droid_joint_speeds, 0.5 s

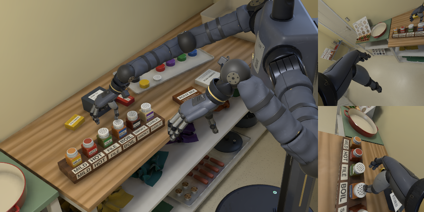R joints 66 8 -69 53 40 -56 36, 717 -21 144, 0 0 -100, 98 21 0, 61, tips 15 9 124, 24 85 125, 6 85 125, -10 41 64, -21 39 56. L joints -21 80 65 121 89 -98 22, 374 441 463, 0 0 -100, -100 0 0, 96, tips 15 12 123, 21 -106 124, 4 -106 125, -13 -107 122, -28 -104 102. Torso joints 808. Base. Camera 409 1328 1238, 5 -79 -61, -100 -1 -6

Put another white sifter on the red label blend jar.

[-0.18, 0.81, 0.05, 0.81, 0.27, 0.04, -0.27, 0.36, 0.000, 0.000, 0.000, 0.000, 0.000, 0.000, 0.000, 0.000, 0.000, 0.000, 0.000, 0.000, 0.000, 0.000, 0.002, 0.00, 0.00, 0.00, 0.00, 0.00, 0.00, 0.00, 0.00, 0.000, 0.000, 0.000, 0.000, 0.000, 0.000, 0.000, 0.000, 0.000, 0.000, 0.000, 0.000, 0.000, 0.000, 0.000, 0.000, 0.000, 0.000, 0.000]
